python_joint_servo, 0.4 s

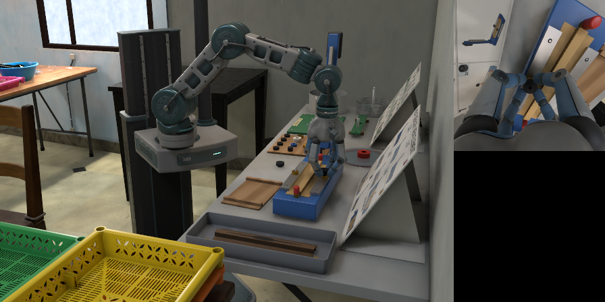R joints 21 -66 37 81 0 63 -153, 538 260 93, 0 0 -100, -95 -30 0, 25, tips 0 -21 158, 23 0 158, 0 23 157, -23 0 157. Torso joints 532. Base. Camera 1571 -578 613, -84 43 -33, 46 89 -2
arm.servo_j([0.372, -1.153, 0.637, 1.409, -0.002, 1.100, -2.662])
arm.gripper.move(0.025)
arm.move_thumb(0.000, -0.021, 0.158)
arm.move_index(0.023, 0.000, 0.158)
arm.move_middle(0.000, 0.023, 0.157)
arm.move_ring(-0.023, 0.000, 0.157)
torso.move(0.532)
base.move(0.000, 0.000, 0.000)

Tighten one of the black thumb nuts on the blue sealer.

arm.servo_j([0.339, -1.112, 0.614, 1.448, -0.007, 1.082, -2.074])
arm.move_thumb(0.000, -0.020, 0.157)
arm.move_index(0.021, 0.000, 0.156)
arm.move_middle(0.000, 0.021, 0.156)
arm.move_ring(-0.017, 0.000, 0.157)
